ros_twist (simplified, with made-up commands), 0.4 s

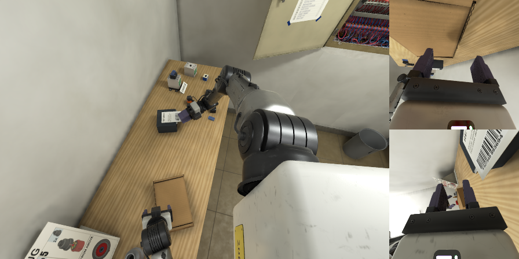R 285 -629 129, 82 53 -23, -16 -19 -97, 36. L 321 -158 126, 23 -48 -85, 95 29 9, 80. Base. Head -85 57. Camera 166 -69 896, 5 -54 -84, -100 -9 0

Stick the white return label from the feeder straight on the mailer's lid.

right_twist: {linear: {x: -0.083, y: -0.115, z: -0.054}, angular: {x: 0.07, y: 0.18, z: -0.79}}
right_gripper: {position: 0.036}
left_twist: {linear: {x: 0.000, y: 0.000, z: 0.000}, angular: {x: 0.00, y: 0.00, z: 0.00}}
left_gripper: {position: 0.080}
cmd_vel: {linear: {x: 0.000, y: 0.000}, angular: {z: 0.000}}
head: {pan: 0.00, tilt: 0.00}
